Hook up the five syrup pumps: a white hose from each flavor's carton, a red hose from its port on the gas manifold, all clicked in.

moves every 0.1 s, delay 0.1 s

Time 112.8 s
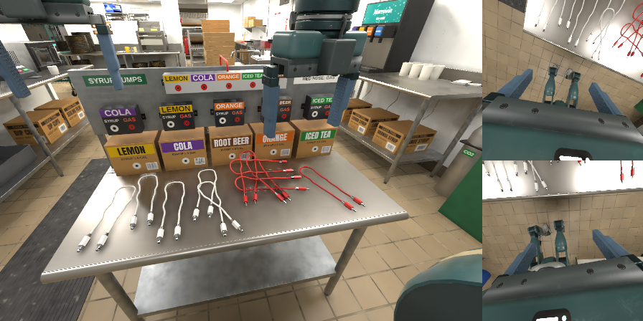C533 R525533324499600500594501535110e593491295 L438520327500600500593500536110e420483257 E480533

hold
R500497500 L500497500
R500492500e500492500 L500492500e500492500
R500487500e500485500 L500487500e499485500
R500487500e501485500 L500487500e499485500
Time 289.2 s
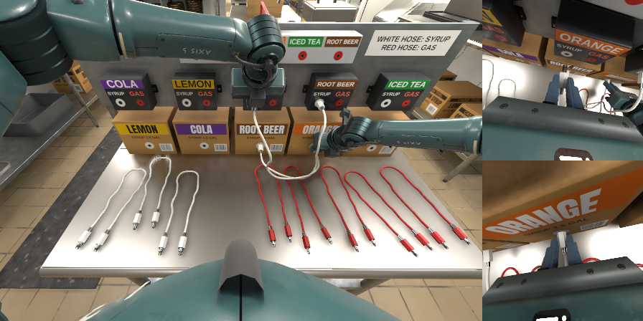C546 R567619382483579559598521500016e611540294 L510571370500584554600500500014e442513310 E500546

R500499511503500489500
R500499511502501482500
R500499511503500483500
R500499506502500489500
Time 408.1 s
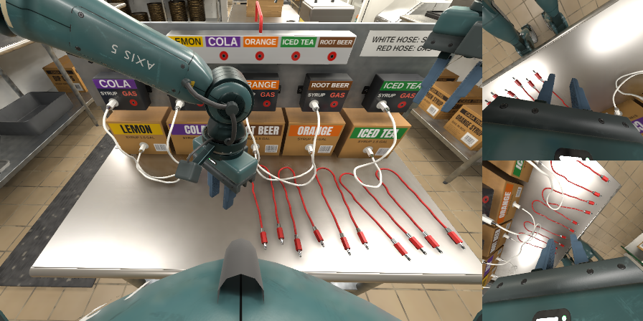C546 R584545329500600500570500429030e623511269 L493589306489598486422500562030e436497301 E500546

L532525498487471507500
L533527499485469506500
L532527501483468505500
L530527502482469503500
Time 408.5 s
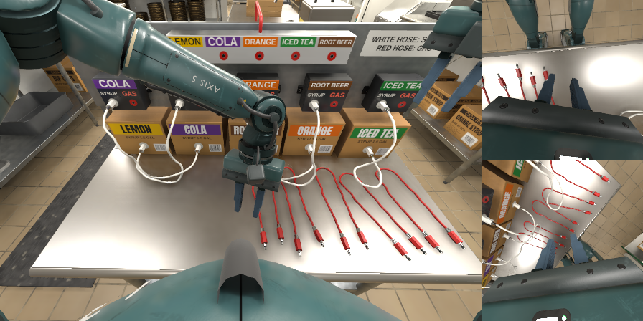C546 R584545329500600500570500429030e623511269 L507600306492591459402500520030e450512309 E500546

L524530502485475501500
L518531502489482500500
L510525501494490499500
L503517500498496499500
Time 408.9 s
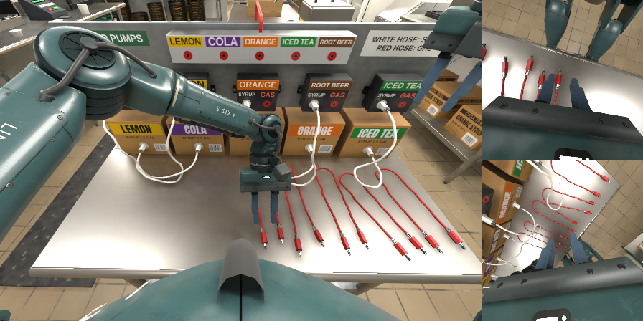C546 R584545329500600500570500429030e623511268 L515613306505582443400500491030e454528312 E500546

L500508500
hold
L500500501
hold
L500501500
L500504500
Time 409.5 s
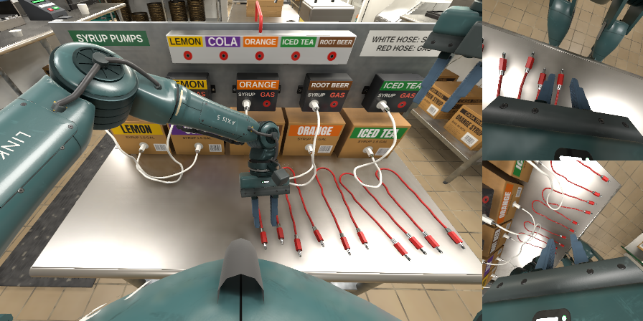C546 R584545329500600500570500429030e623511269 L516615306506582443400500491030e454530313 E500546

L499509500
L499517501500500501500
L499523500e502520501
L500524499e501522501
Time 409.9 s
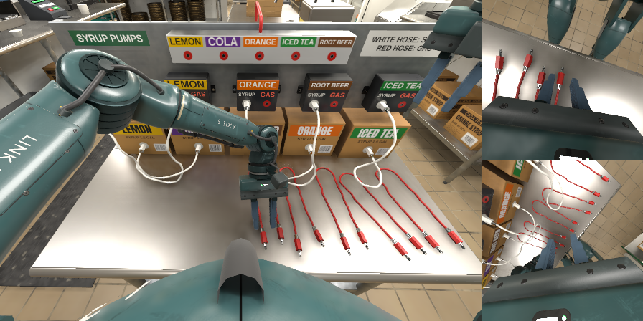C546 R584545329500600500570500429030e623511269 L515620307505582443400500491030e455535313 E500546

L500520500
L500515499
L500512499
L500506500
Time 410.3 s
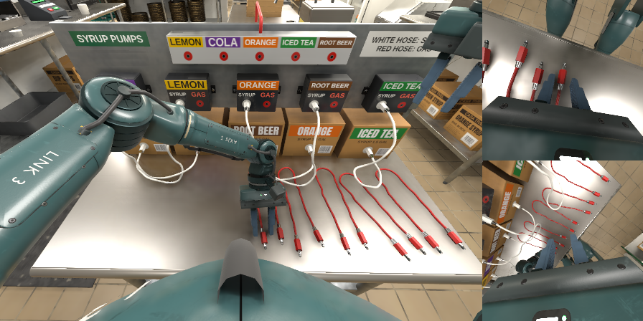C546 R584545329500600500570500429030e623511269 L515628306505582443400500491030e455541313 E500546

hold
hold
hold
R495503498501503499500 L500500500500500500470
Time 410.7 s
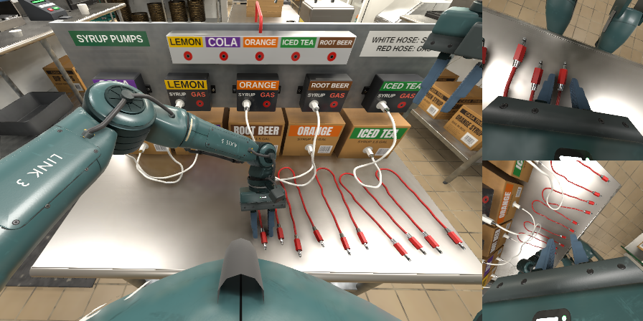C546 R584545329500600500570500429030e623511269 L515630306505582443400500491030e456542313 E500546

R489507495501506499500
R480514491502511497500
R471521486504517495500
R461526482504522494500
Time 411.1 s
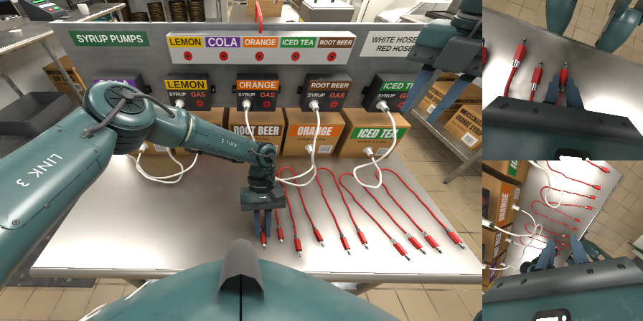C546 R575551326505600503557500418030e622510269 L515630306505582443400500491014e456542313 E500546

R456530480504525493500 L500499500
R457531481504526492500e475482523 L500494500
R460529482503525492500e470480526 L499487500
R469523486502521494500e471485524 L492482499500501500500
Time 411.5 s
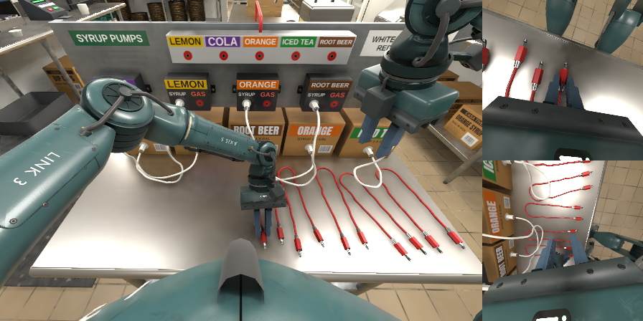C546 R559563318516599504528500404030e616505276 L515627306505582443400500491014e455540313 E500546

R478518490501516496500 L484481498500503500500
R486512494501511498500 L471487497500506500500
R490508496501508498500 L459495496500509500500
R487512495500511497500 L452499495500510500500
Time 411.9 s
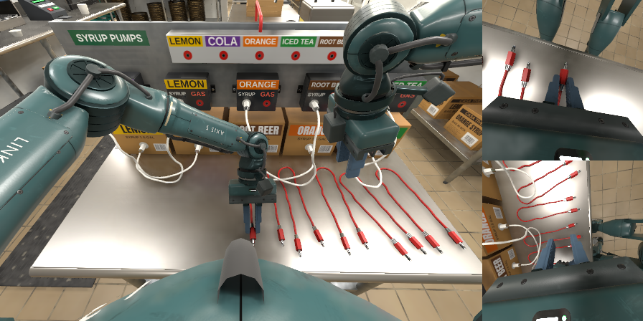C546 R549570314524597502505500400030e604500286 L503621305500582443400500499014e445532314 E500546

R480519492500516495500 L450500495499510500500e463496498
R476524491499521493500 L450500496499510501500e464500497
R475526490499524492500 L451500495500510501500e464500495
R479523492499521494500 L453500495500510501500e464501493
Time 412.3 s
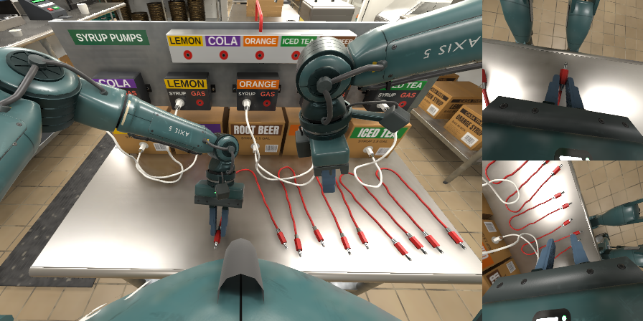C546 R541578310531595493480500402030e594499293 L484621303493582443401500512014e433531313 E500546

R486517495499515496500 L458500496500509500500e466506492
R491512497499511497500 L469500497500507500500e474507493
R492511497499510497500 L481500498500504500500e484504495
R489518496498516496500 L492500499e494502498
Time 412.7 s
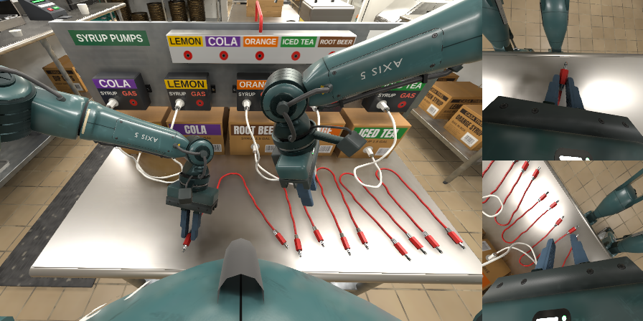C546 R535586308535592483456500410030e580502301 L467621301486582444403500524014e417533309 E500546

R485526496496523494500
R484534497494530492500 L499500501500500501500
R485538498493533492500
R489541499493529494500 L500500500500500500500
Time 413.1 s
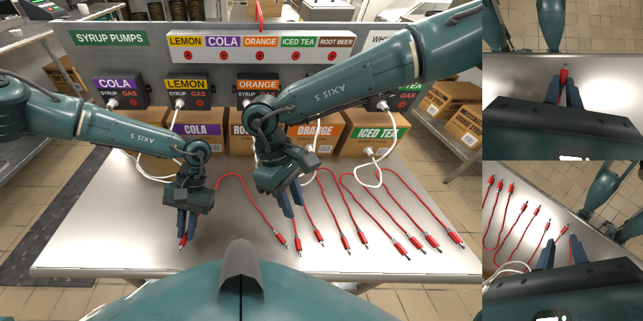C546 R528600307533586460423500436030e570514309 L466621301485582445403499525014e417533309 E500546

R492539500495522496500 L501500500
R496530500497512498500e501532507
R499519500499504500500
R500509500
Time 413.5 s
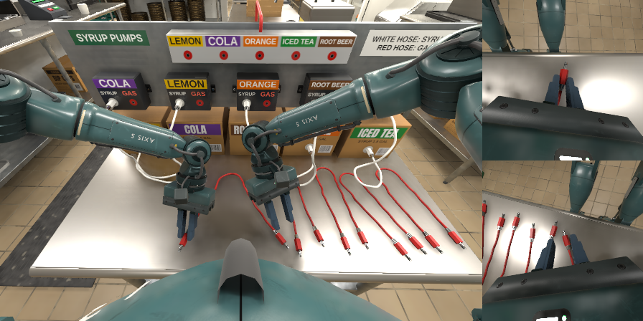C546 R526613306527582449411500454030e569527312 L467621301486582444403500525014e417533309 E500546

hold
hold
R500499500500500500500
R500500500
R500504500501499500500
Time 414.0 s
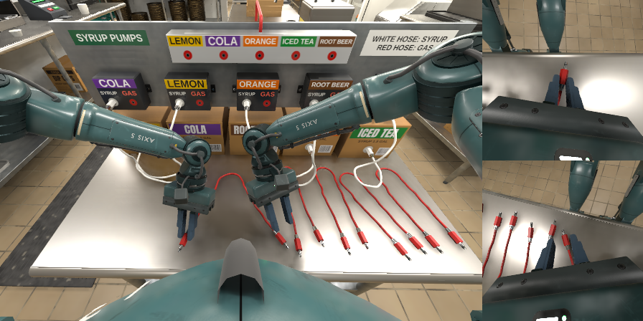C546 R526614307526582449411500454030e569527312 L467621301486582445403500525014e417533309 E500546

R500510500501498501500
R499517499501496501500
R499523500502494502500
R499524500502495501500
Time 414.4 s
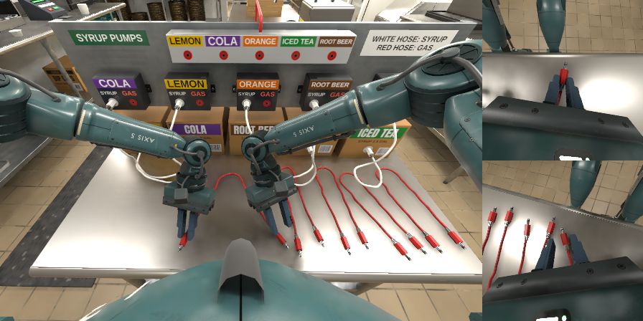C546 R525621306528583452414500449030e567531313 L467621301486582445403500525014e417533309 E500546

R500521500502498501500e500515501
R500516500501499501500e502517501
R500511499e504514500
R501506500 L500500500
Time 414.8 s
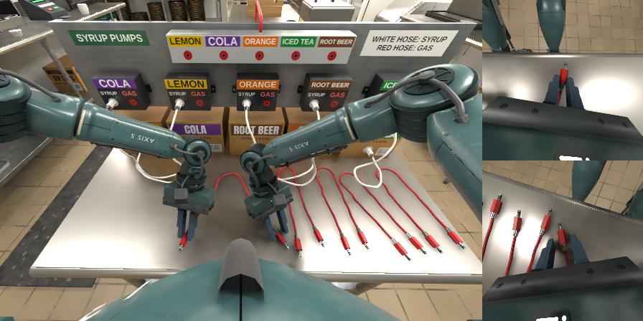C546 R525629306528584454415500447030e567538313 L467621301486582445403500525014e417533309 E500546

hold
hold
R500500500
R500500500500500500470
hold
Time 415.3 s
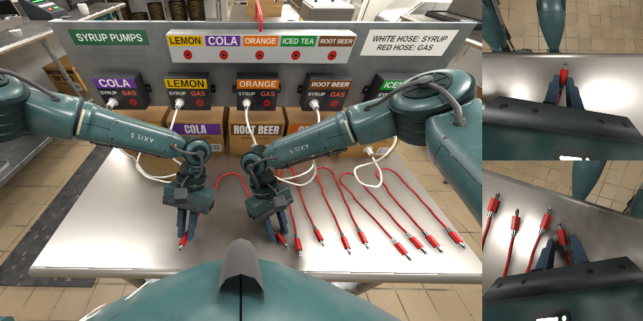C546 R526629306528584454415500447030e568538313 L467621301486582445403500525014e417533309 E500546

hold
hold
hold
hold
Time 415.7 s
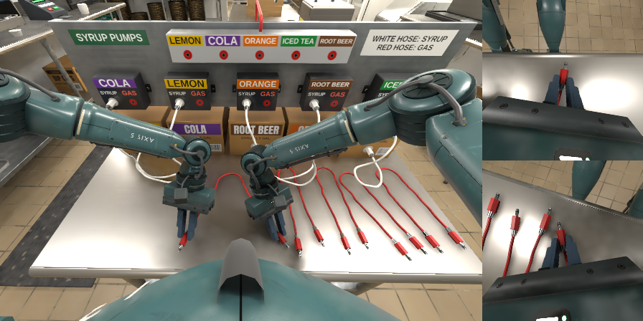C546 R526629306528584454415500447014e568538313 L467621301486582445403500525014e417533309 E500546

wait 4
R500499500 L499499500
R500494500500499500500 L494497501500501500500
R501486500500498500500 L488493503500503500500
R503474501500496500500 L478486506500506500500
R504462502500492500500 L469477508500510500500
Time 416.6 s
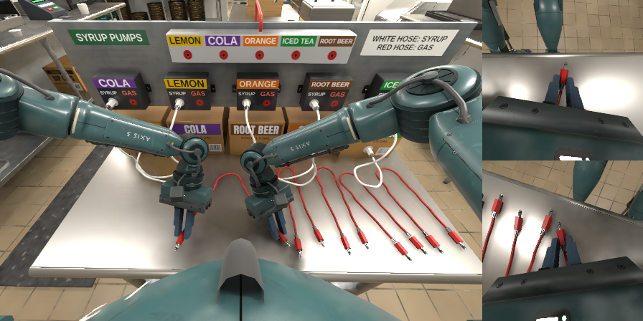C546 R526626306529584455416500446014e568536313 L464619302485582445404500527014e415532308 E500546

R504451501500487499500 L466466508500517500500
R504446501499483499500 L467458507500524501500
R504445501499479499500 L472451506500529501500
R504446501499476499500 L476448504500532501500e494466486
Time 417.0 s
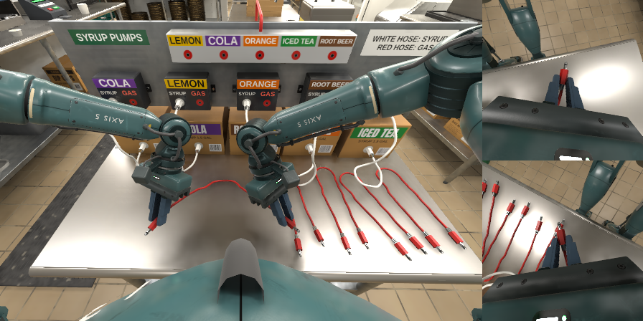C546 R527606307537584461427500431014e571523311 L450605305472582451413500549014e407522303 E500546

R503447501499475498500 L478447503499533501500e493466483
R502447502499474498500 L479445504499534501500e490469480
R498450504501473498500e490462485 L478446507500535500500e486473476
R493453506502471498500e484457480 L478448509500537500500e483474472
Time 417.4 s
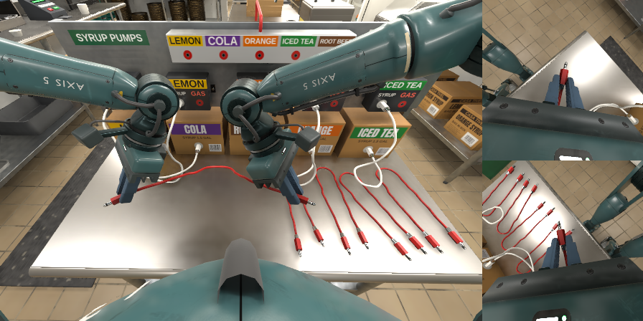C546 R529580308551583480463500407014e568504305 L439579308450582473453500588014e401505292 E500546

R487460509504469498500e479457476 L477452512499537501500e484473467
R482468512506468499500e481467479 L478455515499537501500e481480466
R476477515509467500500e485480486 L478460519500538501500e475493467
R469483518511466502500e487488491 L478464523500538500500e471503467
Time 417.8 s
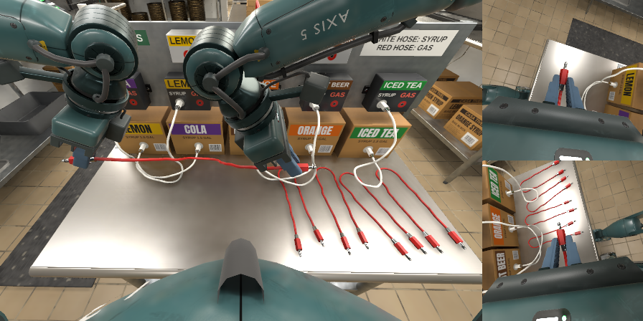C546 R522563312555582513510509401014e560490297 L429559314444582505508500600014e392498278 E500546

R464491520512466504500e490493494 L479469525499537501500e472510469
R460496522512465506500e494497497 L480472527499537501500e473516471
R456502524512465508500e499505504 L481475529500537501500e474520473
R455506525511466510500e505512510 L482478530500536500500e477522476
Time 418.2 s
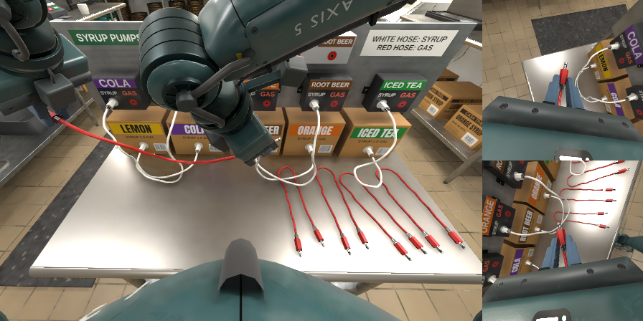C546 R508560320537580548551525418014e558488295 L421547324452583530554500584014e383502268 E500546

R454509529509466512500 L483482530500535500500
R455510534508466513500 L485484530500534501500
R460511541506468512500 L489489528500531501500
R466512546503472510500 L494494525500528501500
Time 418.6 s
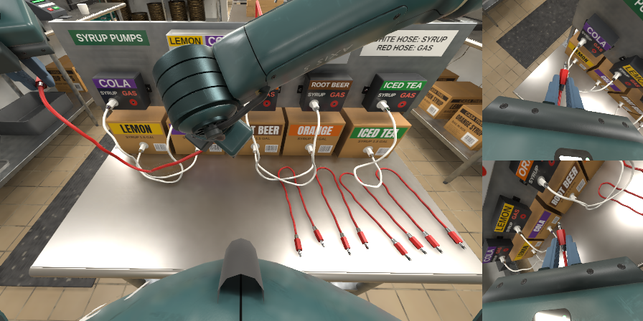C546 R486563334488572568580548463014e564498302 L413538338477583552591500541014e374513258 E500546

R474513550501478508500 L498499521500523501500
R480513553501482506500e508526512 L501502518500519500500
R486513553501486504500 L504506516500515500500
R490512550500489502500 L505508513500511500500
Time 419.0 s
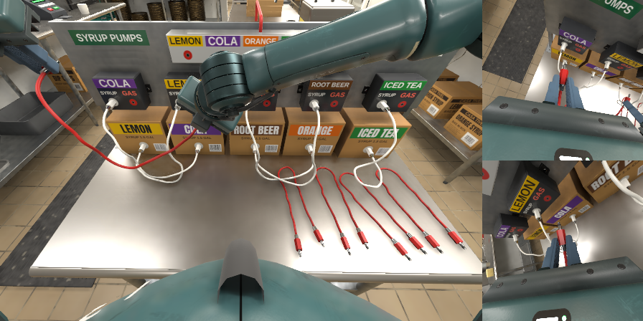C546 R475568356460568562582556491014e567509308 L412537347495583556600500509014e373516259 E500546

R495509538499493501500 L505507509500507500500
R498506526499496501500 L504505505500505500500
R500504512
R500502504
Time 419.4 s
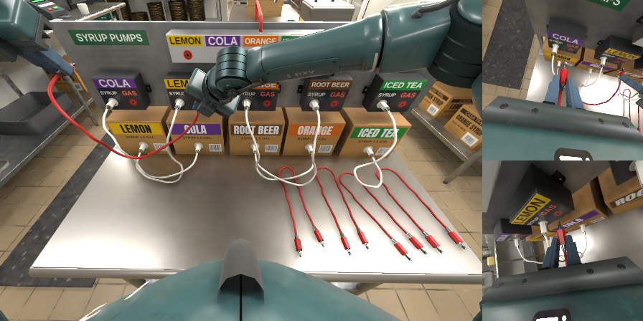C546 R472571370453567557582557499014e565515310 L414540350501583556600500499014e373516260 E500546

R501500501
L500500500
hold
hold
R498503502
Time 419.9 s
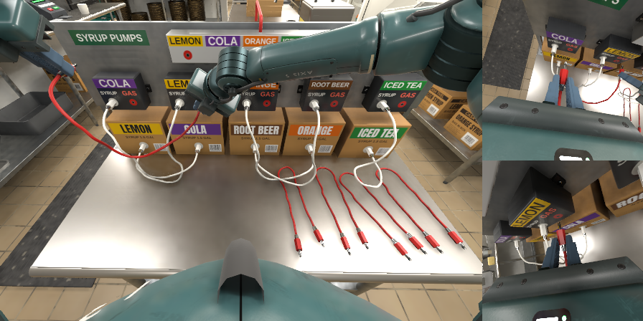C546 R473571371453567557582558499014e565515310 L414540351501583556600500499014e373516260 E500546

R495506505500499500500
R493508508
R493508511499499500500
R494507510
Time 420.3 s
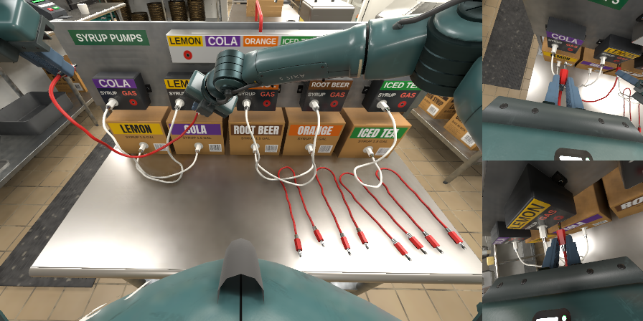C546 R470574374453568556582557500014e561518311 L414540351501583556600500499014e373516260 E500546

R497504509
R499503507
R500501507
R500500508
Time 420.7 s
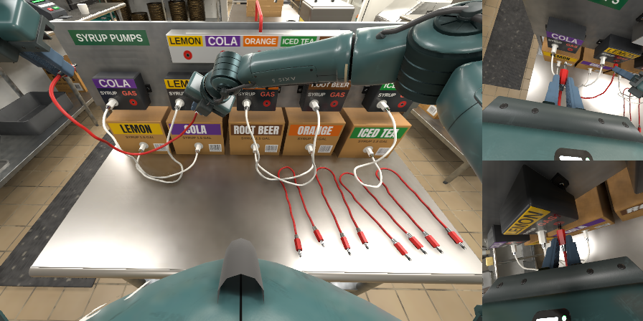C546 R469576377453568556582557500014e559520312 L414540351501583556600500499014e373516260 E500546

R500500509501501500500
R500500509
hold
hold
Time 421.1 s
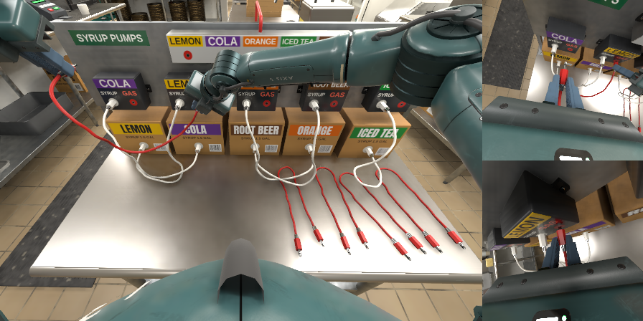C546 R469576379453568556582557499014e558521312 L414540351501582557600500499014e373517260 E500546

hold
R501500507
R501500509
R501500513502501500500
R501499516
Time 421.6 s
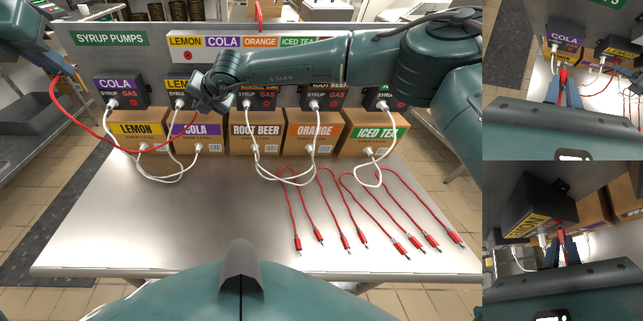C546 R469576379453568556582557499014e558521313 L414540351501582557600500499014e373517261 E500546

R501499519503501501500
R502499521504502501500
hold
R502499520
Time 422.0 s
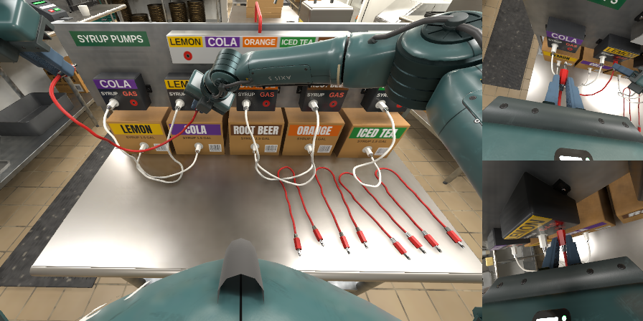C546 R469576380453569555582557499014e558522313 L414540351501582557600500499014e373517261 E500546

hold
hold
R501499517504502508500
R501499516504503516500
R501499515504503520500
